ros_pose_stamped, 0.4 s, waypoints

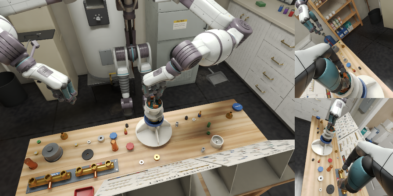R 528 -354 334, 0 1 -100, 53 85 1, 16, tips 21 33 153, 23 84 155, 9 54 92. L 534 7 268, 1 -3 -100, 17 99 -2, 7, tips 22 -39 153, 24 -78 154, 9 -55 79. Camera 1079 -138 835, -68 15 -72, 23 97 -2
right_pose: {position: {x: 0.5279, y: -0.3543, z: 0.3338}, orientation: {x: -0.274, y: -0.962, z: -0.006, w: 0.003}}
right_gripper: {position: 0.0157}
right_thumb: {thumb_x: 0.0213, thumb_y: 0.0326, thumb_z: 0.1531}
right_index: {index_x: 0.0231, index_y: 0.0836, index_z: 0.1551}
right_middle: {middle_x: 0.0086, middle_y: 0.0539, middle_z: 0.0924}
left_pose: {position: {x: 0.5335, y: 0.0068, z: 0.2680}, orientation: {x: 0.085, y: 0.996, z: -0.012, w: 0.007}}
left_gripper: {position: 0.0073}
left_thumb: {thumb_x: 0.0224, thumb_y: -0.0390, thumb_z: 0.1531}
left_index: {index_x: 0.0237, index_y: -0.0780, index_z: 0.1542}
left_middle: {middle_x: 0.0089, middle_y: -0.0554, middle_z: 0.0790}

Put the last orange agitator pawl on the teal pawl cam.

right_pose: {position: {x: 0.5280, y: -0.3543, z: 0.3337}, orientation: {x: -0.275, y: -0.962, z: -0.006, w: 0.003}}
right_gripper: {position: 0.0160}
right_thumb: {thumb_x: 0.0211, thumb_y: 0.0324, thumb_z: 0.1531}
right_index: {index_x: 0.0231, index_y: 0.0835, index_z: 0.1550}
right_middle: {middle_x: 0.0086, middle_y: 0.0540, middle_z: 0.0926}
left_pose: {position: {x: 0.5335, y: 0.0068, z: 0.2682}, orientation: {x: 0.085, y: 0.996, z: -0.012, w: 0.007}}
left_gripper: {position: 0.0087}
left_thumb: {thumb_x: 0.0224, thumb_y: -0.0378, thumb_z: 0.1531}
left_index: {index_x: 0.0237, index_y: -0.0793, index_z: 0.1543}
left_middle: {middle_x: 0.0089, middle_y: -0.0555, middle_z: 0.0790}
